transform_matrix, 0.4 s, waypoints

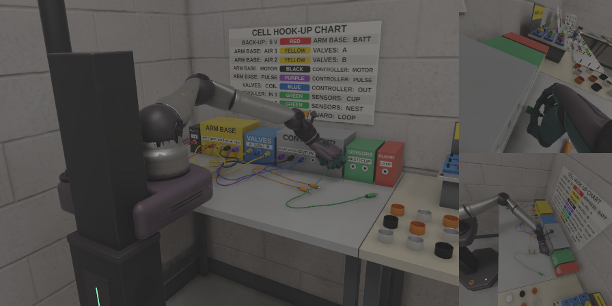R 709 -206 46, 34 0 -94, 0 -100 0, 2, tips 19 34 106, 18 57 108, 7 45 63, -10 43 55, -22 42 50. Base. Camera -543 -619 509, 79 54 -29, 56 -83 -4
matrix: 0.939 -0.004 0.343 0.709 -0.004 -1.000 -0.001 -0.206 0.343 -0.001 -0.939 0.046; gripper: 0.002; thumb: 0.019 0.034 0.106; index: 0.018 0.057 0.108; middle: 0.007 0.045 0.063; ring: -0.010 0.043 0.055; little: -0.022 0.042 0.050
base: 0.000 0.000 0.000

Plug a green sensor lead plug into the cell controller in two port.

matrix: 0.939 -0.002 0.344 0.713 -0.003 -1.000 0.000 -0.206 0.344 -0.001 -0.939 0.047; gripper: 0.000; thumb: 0.020 0.046 0.100; index: 0.021 0.045 0.100; ring: -0.011 0.043 0.056
